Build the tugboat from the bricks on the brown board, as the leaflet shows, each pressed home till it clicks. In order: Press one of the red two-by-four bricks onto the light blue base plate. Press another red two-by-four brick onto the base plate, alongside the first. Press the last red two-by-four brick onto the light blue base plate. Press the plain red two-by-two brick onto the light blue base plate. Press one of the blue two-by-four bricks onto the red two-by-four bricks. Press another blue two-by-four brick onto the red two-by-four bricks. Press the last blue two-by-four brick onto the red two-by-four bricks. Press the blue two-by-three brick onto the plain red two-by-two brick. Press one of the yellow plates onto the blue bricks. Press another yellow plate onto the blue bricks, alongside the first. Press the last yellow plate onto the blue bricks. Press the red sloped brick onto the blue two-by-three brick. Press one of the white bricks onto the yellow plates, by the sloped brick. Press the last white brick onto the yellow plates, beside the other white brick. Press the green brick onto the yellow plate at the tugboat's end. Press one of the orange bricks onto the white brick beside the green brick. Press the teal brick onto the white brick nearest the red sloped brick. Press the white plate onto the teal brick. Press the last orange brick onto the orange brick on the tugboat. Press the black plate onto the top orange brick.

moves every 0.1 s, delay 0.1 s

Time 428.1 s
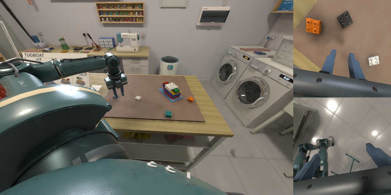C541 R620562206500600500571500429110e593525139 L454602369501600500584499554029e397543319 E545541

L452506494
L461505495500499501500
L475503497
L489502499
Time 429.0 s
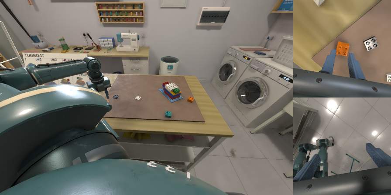C541 R620562206500600500571500429110e593525139 L437604367500600500583500555029e391541307 E545541

L500511501
L500510500
L500507500
L500504500
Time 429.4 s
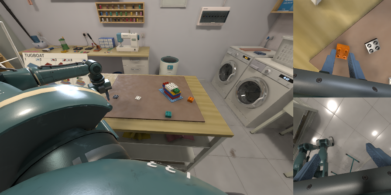C541 R620562206500600500571500429110e593525139 L437609367500600500583500555029e392541308 E545541

hold
hold
L500500500500501500470
hold
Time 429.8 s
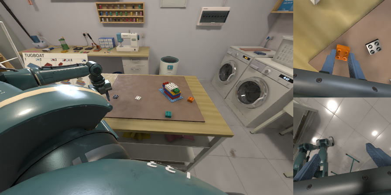C541 R620562206500600500571500429110e593525139 L436609367500600500583500555029e392541308 E545541

hold
hold
hold
hold
L508492501
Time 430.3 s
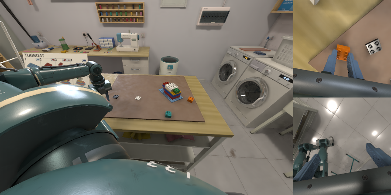C541 R620562206500600500571500429110e593525139 L436610368500600500584500555024e392541308 E545541

L518484503e504504510
L533483507500501500500e511505522
L546486510e518504533
L553488511500502500500
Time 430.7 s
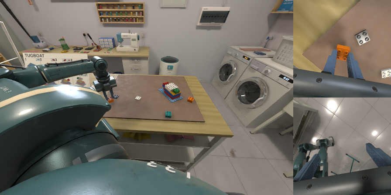C541 R620562206500600500571500429110e593525139 L450603370500600500584500554024e396543317 E545541

L553488511500502500500
L553489511
L553489511500501500500
L553488510500502500500
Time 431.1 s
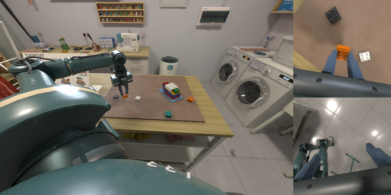C541 R620562206500600500571500429110e593525139 L473598374500600500585500552024e409543333 E545541

L553488510
L553488511501502499500
L553488511
Re500500500 L553488511500502500500e546494523
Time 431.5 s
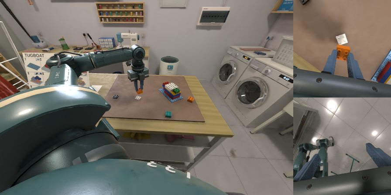C541 R620562206500600500571500429110e593525139 L496593378500600500587500550024e427543346 E545541

L552489510500502500500
L553488511501502500500
L553489510
L553488511501502500500
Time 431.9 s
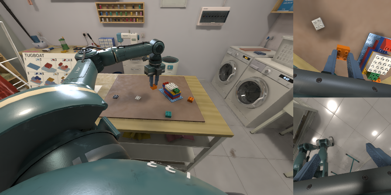C541 R620562206500600500571500429110e593525139 L519588382500600500588500548024e450541353 E545541

L553488511
L553489511500502499500
L550494510
L536506507e539498495
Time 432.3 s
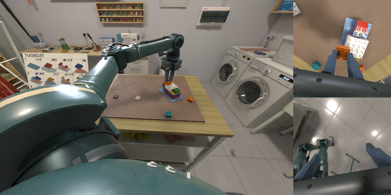C541 R620562206500600500571500429110e593525139 L541583386500600499589500545024e474539354 E545541

L520517504501501500500
L507515503
L501507501
hold
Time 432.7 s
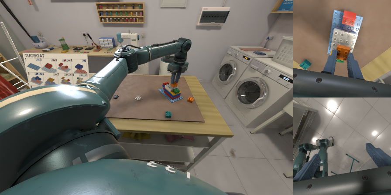C541 R620563206500600500571500429110e593525138 L547589387500600500589500545024e480540353 E545541

hold
L499503500500500499500
L499506500499500499500
L499507500
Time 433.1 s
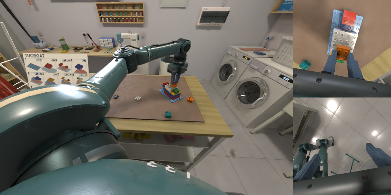C541 R620563206500600500571500429110e593525139 L546590387501600499589499545024e479541353 E545541

L500505500
L500503500
hold
hold
L500507500
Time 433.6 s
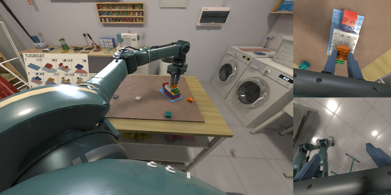C541 R620563207500600500571500429110e593525139 L546591387501600499589499545024e479542353 E545541

L500512500
L500516500
L500516500
L500517500
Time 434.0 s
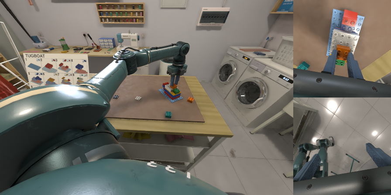C541 R620563207500600500571500429110e593525139 L547593388502600500589499545025e479543354 E545541

L500515500
L500508500
L500502500
L500500500
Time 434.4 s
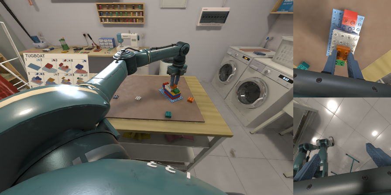C541 R620563207500600500571500429110e593525139 L546592387501600500589499545025e479543353 E545541

hold
hold
L500500500500500500510
L500500500500500500508
hold
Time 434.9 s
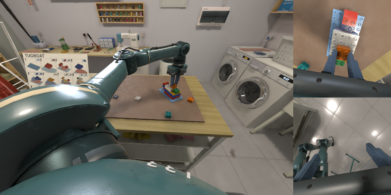C541 R620563206500600500571500429110e593525139 L546592387501600500589499545030e479543353 E545541

hold
L499493499499502500500
L499481497499505500500
L496480486500509500500
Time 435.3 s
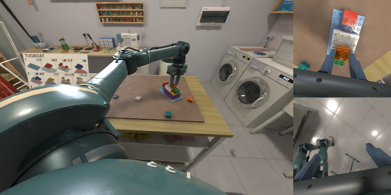C541 R620563206500600500571500429110e593525139 L546590387501600499590500543032e479541353 E545541

L491491469501513500500e476495504
L487505458500516500497e469500504
L486516454499518500500
L487522454499518501500
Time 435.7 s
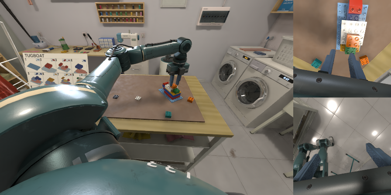C541 R620562206500600500571500429110e593525139 L542588374501600500597499524029e468541355 E545541

L487524454500518501500
L486524454500517500500
L486523454499517500500
L488521459499515500500
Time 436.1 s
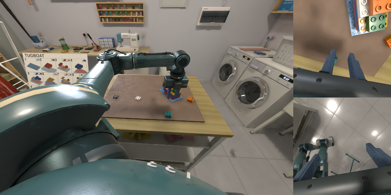C541 R620562206500600500571500429110e593525139 L536598354500600500600500498029e460546355 E545541

L490517468500512500500e495503499
L493511479500507500500
hold
L500502498
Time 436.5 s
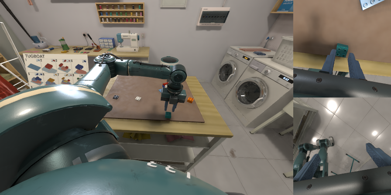C541 R620564207500600500571500429110e593525139 L532605342500600501598500483029e457548354 E545541

hold
hold
L500505500
L500511500
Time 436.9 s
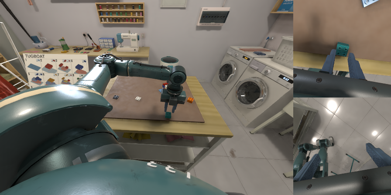C541 R620563207500600500571500429110e593525138 L532605342500600500599500483029e458548354 E545541

L500512500
L500510500
L500507500
L500504500500501500500
